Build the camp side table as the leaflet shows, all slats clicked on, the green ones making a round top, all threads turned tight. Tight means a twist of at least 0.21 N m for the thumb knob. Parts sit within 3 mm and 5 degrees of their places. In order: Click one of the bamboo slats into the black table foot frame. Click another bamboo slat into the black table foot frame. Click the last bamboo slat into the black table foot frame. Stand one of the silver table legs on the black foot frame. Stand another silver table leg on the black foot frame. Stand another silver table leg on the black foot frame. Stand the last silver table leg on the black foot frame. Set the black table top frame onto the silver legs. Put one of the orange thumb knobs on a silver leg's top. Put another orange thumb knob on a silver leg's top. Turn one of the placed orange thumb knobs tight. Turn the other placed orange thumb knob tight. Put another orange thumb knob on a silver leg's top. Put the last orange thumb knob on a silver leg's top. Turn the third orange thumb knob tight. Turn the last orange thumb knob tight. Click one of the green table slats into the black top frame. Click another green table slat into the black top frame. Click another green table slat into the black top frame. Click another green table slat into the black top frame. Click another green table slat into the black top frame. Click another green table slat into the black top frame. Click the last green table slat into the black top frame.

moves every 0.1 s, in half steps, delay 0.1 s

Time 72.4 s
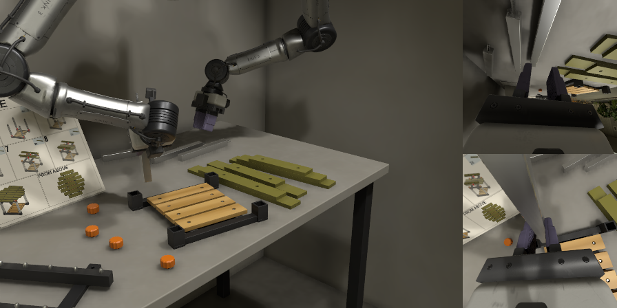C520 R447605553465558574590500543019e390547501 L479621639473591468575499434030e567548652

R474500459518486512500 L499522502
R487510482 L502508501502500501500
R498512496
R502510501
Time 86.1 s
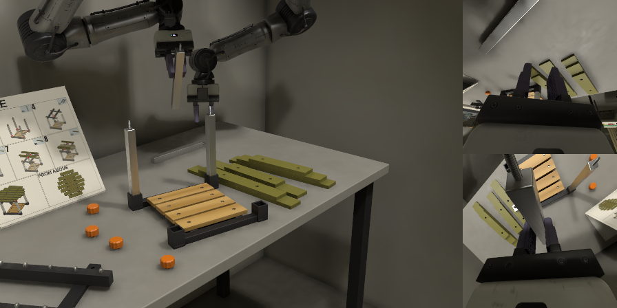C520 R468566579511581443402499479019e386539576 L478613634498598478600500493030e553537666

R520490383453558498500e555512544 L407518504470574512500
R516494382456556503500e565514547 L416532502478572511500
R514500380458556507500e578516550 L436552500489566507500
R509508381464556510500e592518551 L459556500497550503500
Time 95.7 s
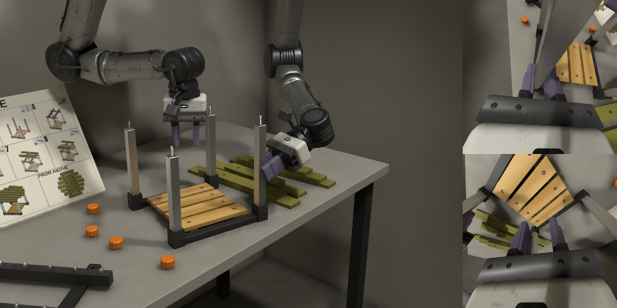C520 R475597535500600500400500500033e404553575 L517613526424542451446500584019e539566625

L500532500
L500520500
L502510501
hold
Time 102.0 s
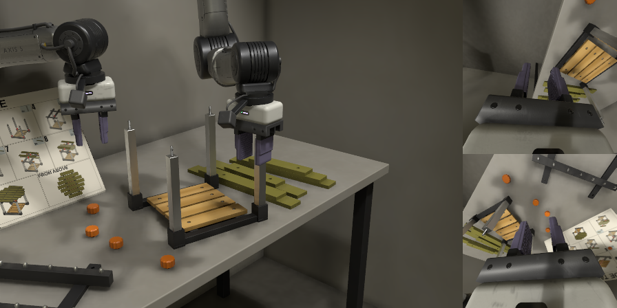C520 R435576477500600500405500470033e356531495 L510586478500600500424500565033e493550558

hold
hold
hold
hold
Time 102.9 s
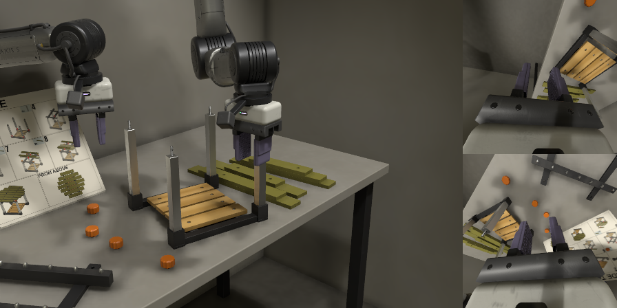C520 R435576477500600500405500469033e355531493 L510586478500600500423500564033e491550557

R468526466500472500500 L549506501500536500500
R450550446500456500500 L574514504500554500500
R437566429500446500500e437470386 L596522508500564500500
R431570424500444500500e442460383 L604528513500566500500
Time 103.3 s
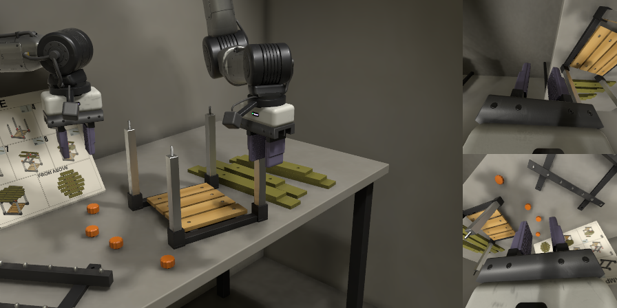C520 R429581470500600500412500453033e348530481 L519587478500600500441500581033e501549558

R428570423500444500500e449454383 L608532522500564500500
R427568418500444500500e460450380 L606532526500564500500
R429568417502444499500e473452389 L595528528498560501500
R430568419502446499500e485454393 L580522527498554501500
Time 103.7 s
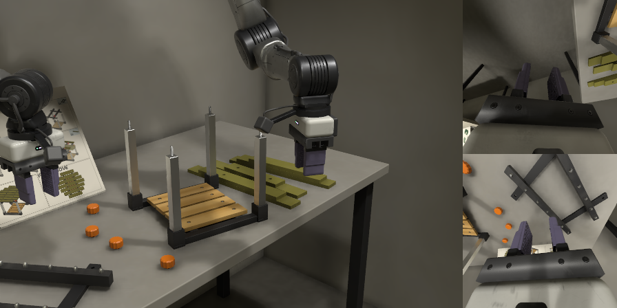C520 R415595454500600499437500422033e338521457 L540593482500600500483500599033e521543561

R435576426500446500500e505460380 L551516519500538500500
R441584431500450500500e528468374 L527508511500522500500
R455592443500460500500e545492401
R470592465500472500500e552514437 L504500502500502500500
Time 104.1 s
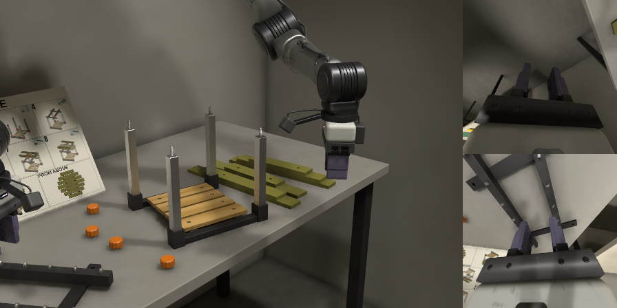C520 R402611439500600500471500404033e339513433 L552597486500600500512500599033e530538564

R487574487500484500500e544522464
R495544496e532518479
R500520500e517508486 L499500498
Re510502489
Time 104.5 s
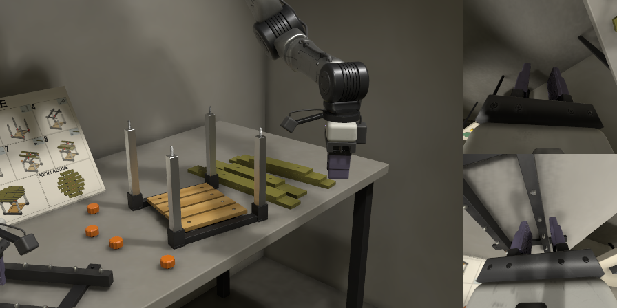C520 R398626434500600500484500401033e347516424 L552597487500600500513500599033e530538564

hold
hold
hold
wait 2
R500514500500498500500
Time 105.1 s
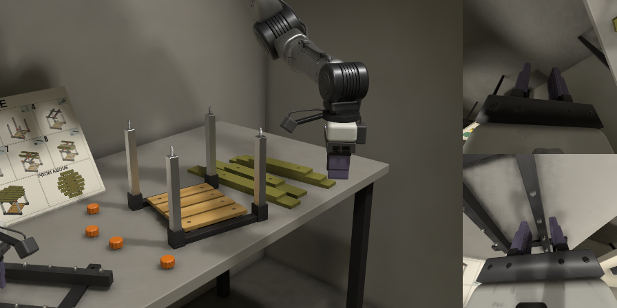C520 R398627434500600500484500401033e349516422 L552597486500600500513500599033e530538564

R501532502
R499548503
R501554502e532530505
R500544500e532524501
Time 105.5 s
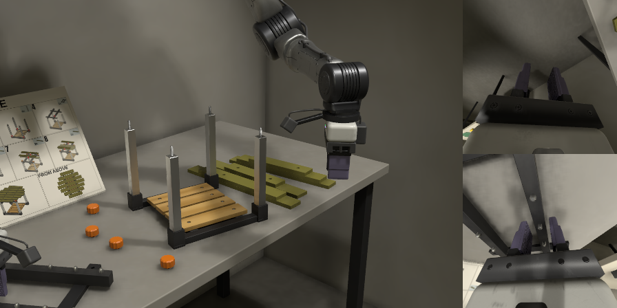C520 R398633434500600500485500401033e351520424 L552597486500600500513500599033e530538564

R502528499
R497512499
R498504501
hold
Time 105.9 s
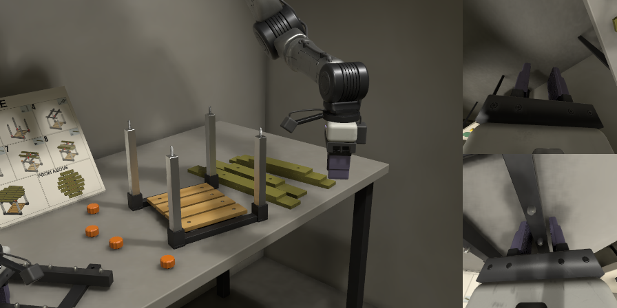C520 R398639434500600500485500401033e356523425 L552597487500600500513500599033e530538564

R500500500500500500477
hold
R500500500
hold
hold
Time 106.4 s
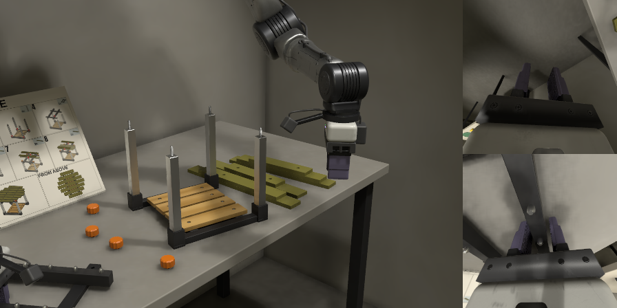C520 R397639434500600500485500401033e356523425 L552597486500600500513500599033e530538564

hold
hold
hold
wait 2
R500484500
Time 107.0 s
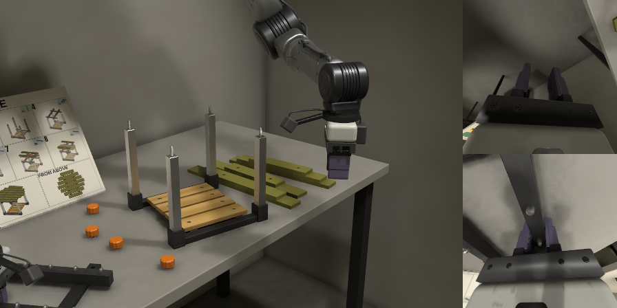C520 R398639434500600500485500401020e356524425 L552597486500600500513500599033e530538564

R501464502
R499428506
R499398513
R501382528503504501500
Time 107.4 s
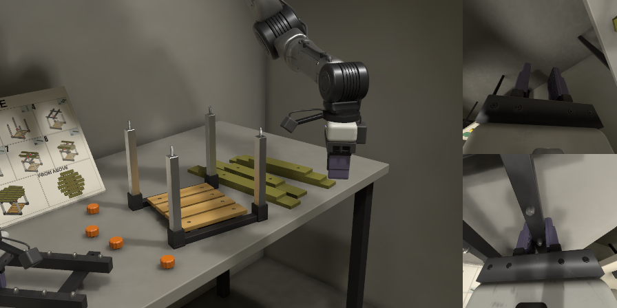C520 R398629435500600499485499401020e352519422 L552597487500600500513500599033e530538564

R504384543502508499500
R509392561502514499500e464458500
R512398576500516500500
R519410588501518502500
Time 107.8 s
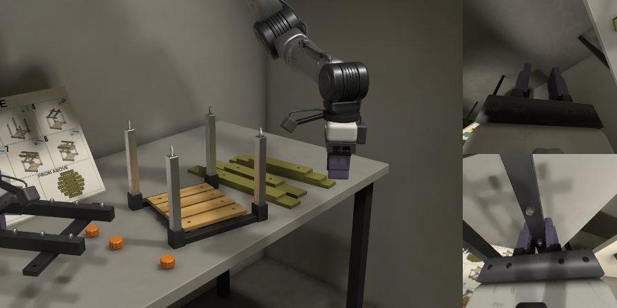C520 R399606445500600499478499403020e344507418 L552597486500600500513500599033e530538564

R526418595502520499500
R533428601502522499500
R536434606502524499500
R544444607502524499500
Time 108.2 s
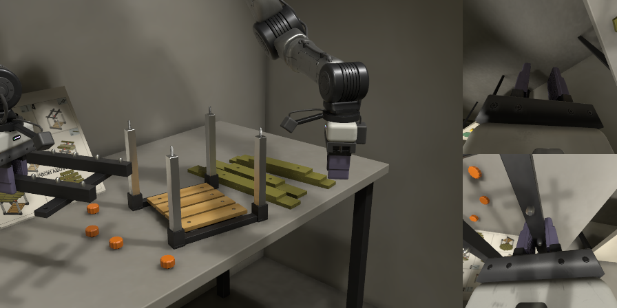C520 R404590464500600499464499407020e340509425 L552597486500600500513500599033e530538564

R552450609502524499500e510568603
R560456606502524499500e522572617
R566462605502524499500e534570624
R573468600502524499500e547566627
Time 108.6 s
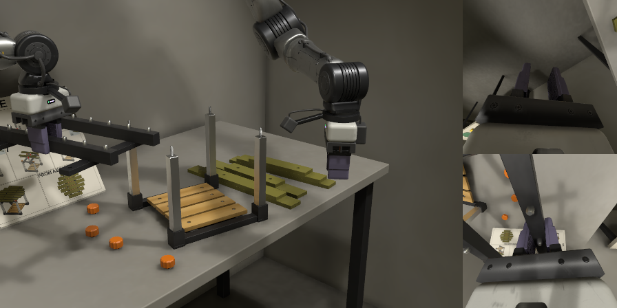C520 R415580486500600499448499415020e342522446 L552597487500600500513500599033e530538564

R578472597502526499500e559560626
R585476593502526499500e570552624
R591480588503526498500e578542619
R598484584503524498500e588534612
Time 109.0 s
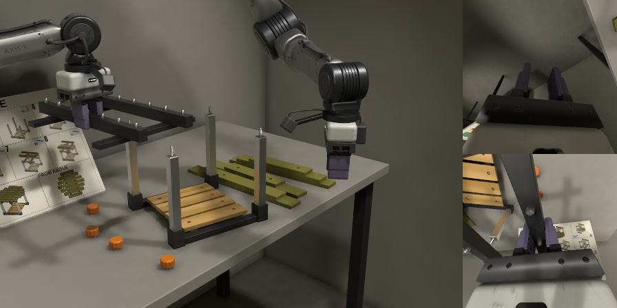C520 R431575505499600499433499426020e354535472 L552597486500600500513500599033e530538564

R603488576502524496500e593526602
R607494568501526497500e599518593
R607502561502526499500e599510581
R598516548502520499500e590506561
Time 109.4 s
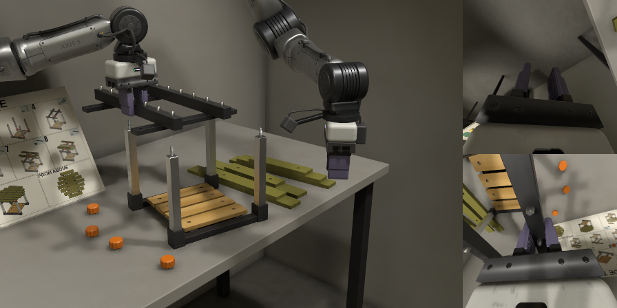C520 R452574521500600499420499439020e373541494 L552597487500600500513500599033e530538564

R581528533502512496500e573506538
R549528516502506496500e541504516
R520522506
R503514501
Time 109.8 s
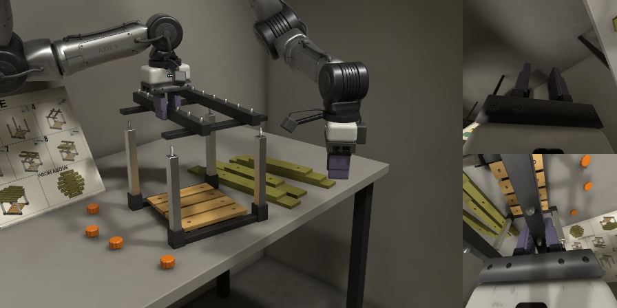C520 R466579527500600499415500447020e388542503 L552597487500600500513500599033e530538564

R497510499
R500504500
R500502500
R500500500
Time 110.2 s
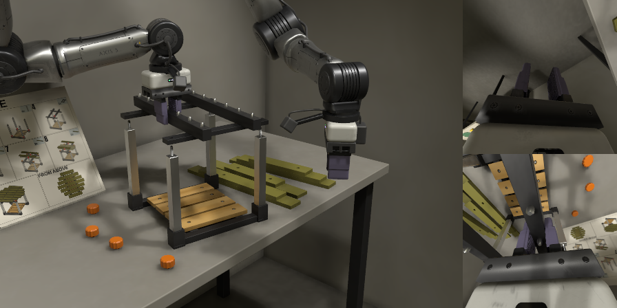C520 R466581527500600500416500446020e388542503 L552597486500600500513500599033e530538564

hold
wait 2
R500500500
R500504500
R500508500
